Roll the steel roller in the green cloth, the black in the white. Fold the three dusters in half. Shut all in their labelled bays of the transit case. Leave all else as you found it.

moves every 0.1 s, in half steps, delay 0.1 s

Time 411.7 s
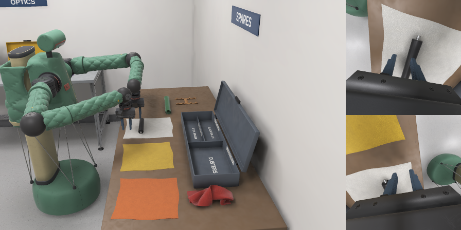C525 R427709653500600500400500494032e328658575 L436709694500600500600500506038e420643819

R496520542 L455504543500500500497
R499526536 L458516538
R499530528 L465528533
R497532520 L478538521501500502500
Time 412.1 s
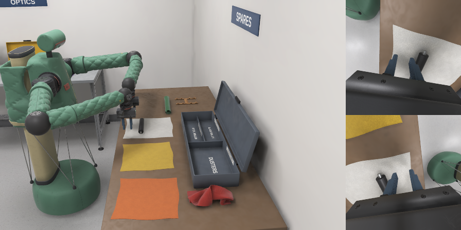C525 R427713661500600500400500494032e333658577 L427711702501600500600499506032e420643828

R497530510 L492540509
R497522502 L497532502
R497514500 L497520502e502516489
R498506501 L498510501e501508494
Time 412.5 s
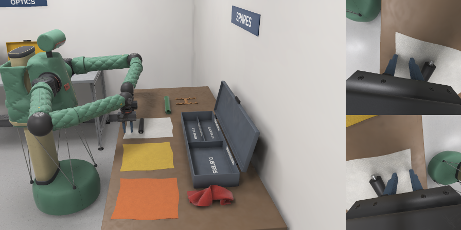C525 R427720663500600500400500494032e335660578 L424720705500600500600500506032e420648830

R500504503 L498506501
R498506504 L498506501
R498506501 L498506501
R497504500 L498504501
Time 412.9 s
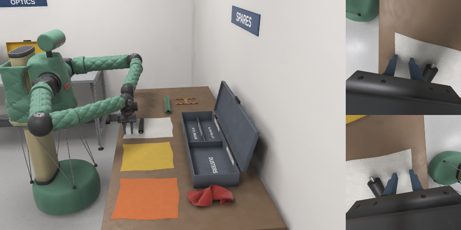C525 R427722663500600500400500494032e335660578 L424721705500600500600500506032e420648830

L497502502
R497500502500500500497
R498500501500500500490
R498500501500500500490
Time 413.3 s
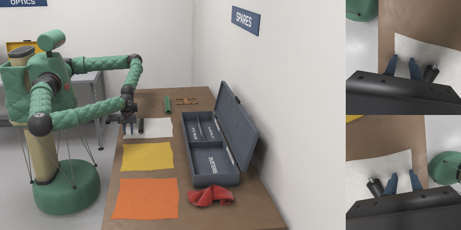C525 R427722663500600500400500494032e335660578 L424722705500600500600500506032e420649830

R498500501500500500509
hold
hold
R498500501500500500494 L500498503500500500493
